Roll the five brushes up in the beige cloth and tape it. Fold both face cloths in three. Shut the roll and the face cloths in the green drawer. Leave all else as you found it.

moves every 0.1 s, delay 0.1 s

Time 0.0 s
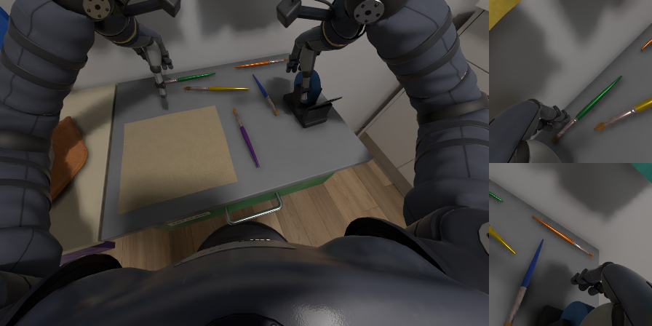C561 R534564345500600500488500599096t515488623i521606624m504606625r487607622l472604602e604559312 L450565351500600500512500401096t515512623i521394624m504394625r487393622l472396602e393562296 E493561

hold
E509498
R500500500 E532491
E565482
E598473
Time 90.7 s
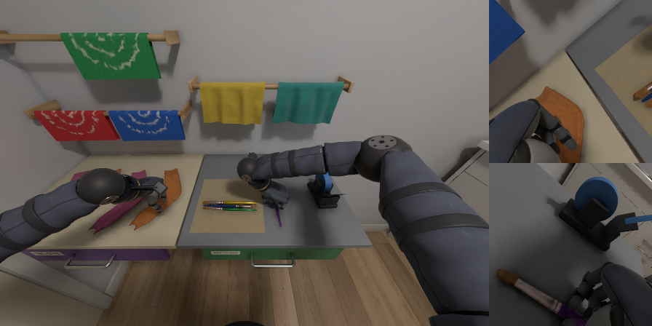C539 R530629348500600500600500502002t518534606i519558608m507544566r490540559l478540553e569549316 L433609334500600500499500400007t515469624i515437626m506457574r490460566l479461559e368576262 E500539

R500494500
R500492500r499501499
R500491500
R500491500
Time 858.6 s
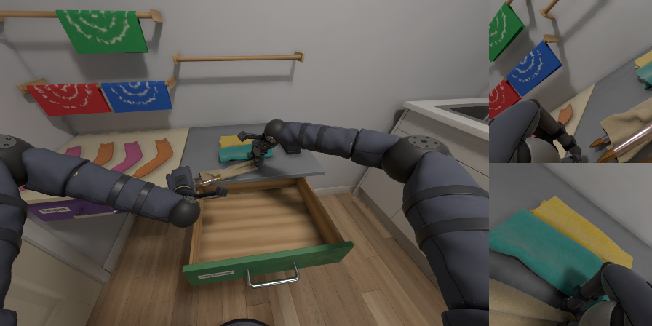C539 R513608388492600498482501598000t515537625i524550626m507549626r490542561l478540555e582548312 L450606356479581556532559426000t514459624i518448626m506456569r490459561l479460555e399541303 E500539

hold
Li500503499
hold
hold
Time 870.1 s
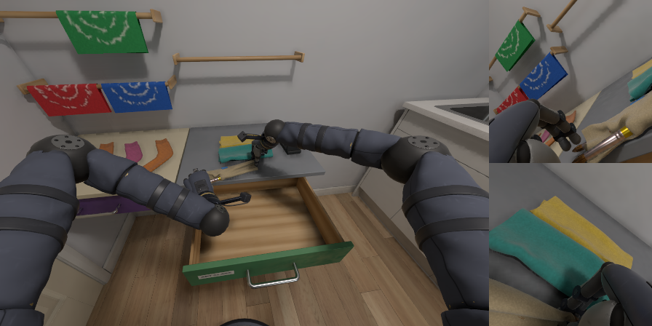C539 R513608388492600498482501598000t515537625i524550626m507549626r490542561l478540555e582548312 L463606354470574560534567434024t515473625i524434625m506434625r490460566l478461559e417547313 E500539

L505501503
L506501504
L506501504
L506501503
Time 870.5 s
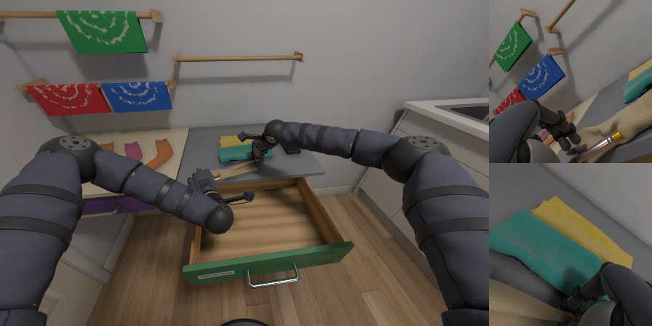C539 R513608388492600498482500598000t515537625i524550626m507549626r490542561l478540555e582548312 L465607356470574560534567434024t515473625i524434625m506434625r490460566l478461559e420548313 E500539

L505500503
L505500503
L504500503
L503501502
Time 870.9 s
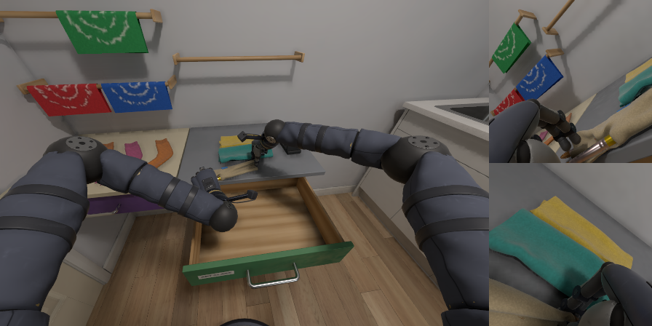C539 R513608388492600498482500598000t515537625i524550626m507549626r490542561l478540555e582548312 L468607357470574560534567434024t515473625i524434625m506434625r490460566l478461559e421549314 E500539

hold
L501500500
hold
hold
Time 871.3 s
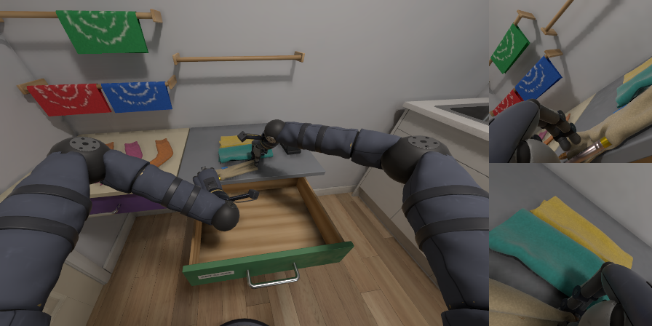C539 R513608388492600498482501598000t515537625i524550626m507549626r490542561l478540555e582548312 L468607357470574560534567434024t515473625i524434625m506434625r490460566l478461559e422549314 E500539

hold
hold
hold
hold
hold
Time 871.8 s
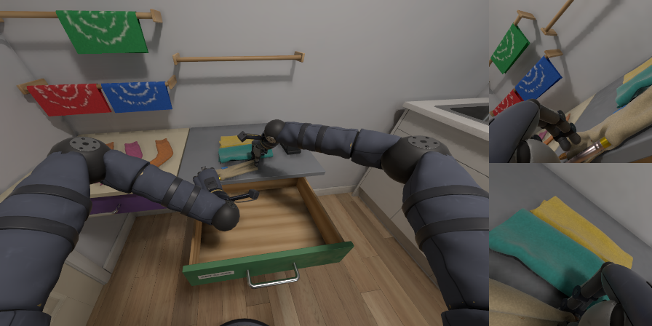C539 R513608388492600498482501598000t515537625i524550626m507549626r490542561l478540555e582548312 L468607357470574560534567434024t515473625i524434625m506434625r490460566l478461559e422549314 E500539

hold
hold
hold
hold
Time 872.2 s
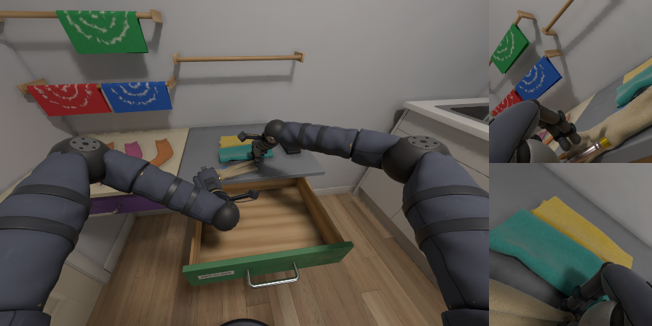C539 R513608388492600498482501598000t515537625i524550626m507549626r490542561l478540555e582548312 L468607357470574560534567434024t515473625i524434625m506434625r490460566l478461559e422549314 E500539

hold
hold
hold
hold
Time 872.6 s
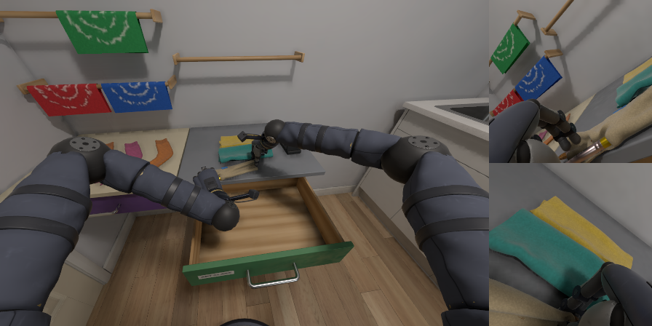C539 R513608388492600498482501598000t515537625i524550626m507549626r490542561l478540555e582548312 L468607357470574560534567434024t515473625i524434625m506434625r490460566l478461559e422549314 E500539

hold
hold
hold
hold
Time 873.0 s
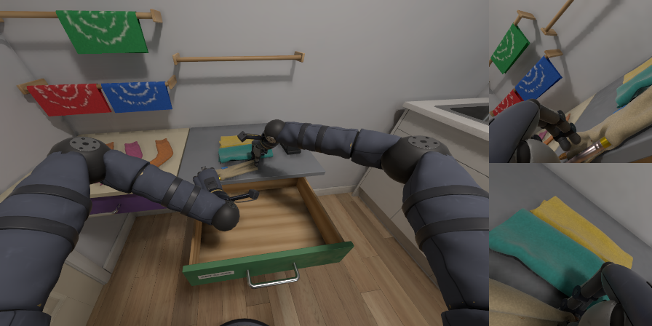C539 R513608388492600498482501598000t515537625i524550626m507549626r490542561l478540555e582548312 L468607357470574560534567434024t515473625i524434625m506434625r490460566l478461559e422549314 E500539

hold
hold
hold
hold
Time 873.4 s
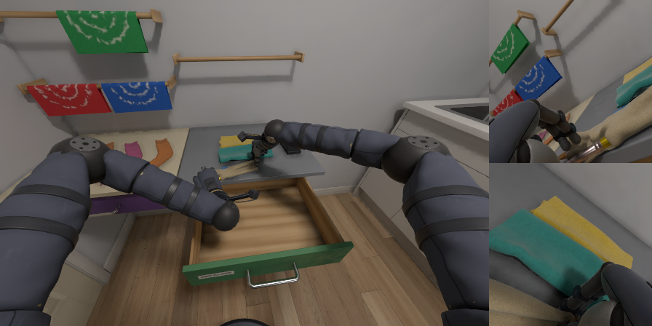C539 R513608388492600498482501598000t515537625i524550626m507549626r490542561l478540555e582548312 L468607357470574560534567434024t515473625i524434625m506434625r490460566l478461559e422549314 E500539

hold
hold
hold
hold
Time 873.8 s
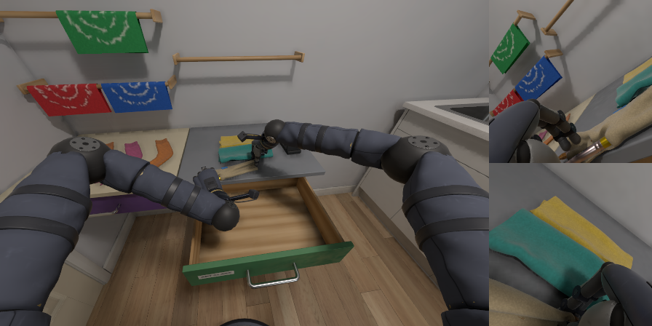C539 R513608388492600498482501598000t515537625i524550626m507549626r490542561l478540555e582548312 L468607357470574560534567434024t515473625i524434625m506434625r490460566l478461559e422549314 E500539

hold
hold
hold
hold
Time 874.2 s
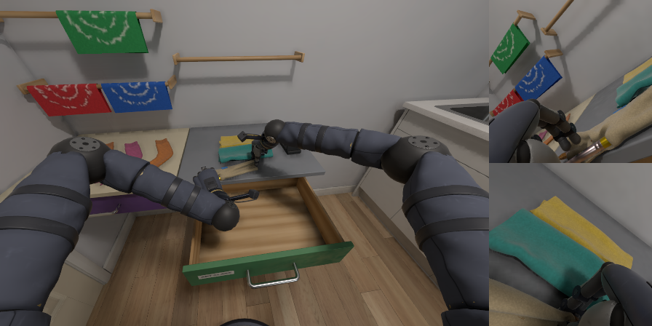C539 R513608388492600498482501598000t515537625i524550626m507549626r490542561l478540555e582548312 L468607357470574560534567434024t515473625i524434625m506434625r490460566l478461559e422549314 E500539

hold
hold
hold
hold
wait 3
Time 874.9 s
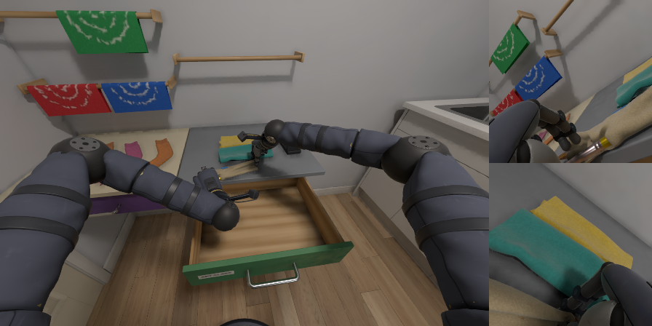C539 R513608388492600498482501598000t515537625i524550626m507549626r490542561l478540555e582548312 L468607357470574560534567434024t515473625i524434625m506434625r490460566l478461559e422549314 E500539

hold
hold
hold
hold
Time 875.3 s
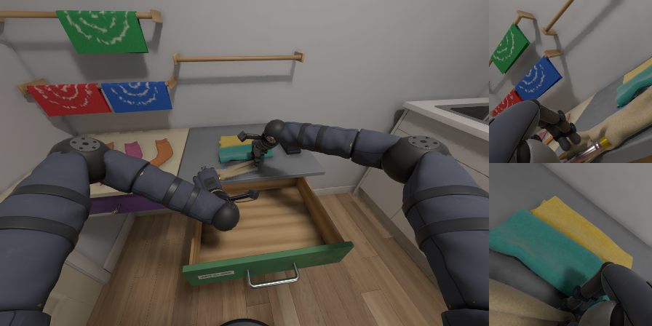C539 R513608388492600498482501598000t515537625i524550626m507549626r490542561l478540555e582548312 L468607357470574560534567434024t515473625i524434625m506434625r490460566l478461559e422549314 E500539

hold
hold
L499500501
L499501501e501498500
L499502501e501498500
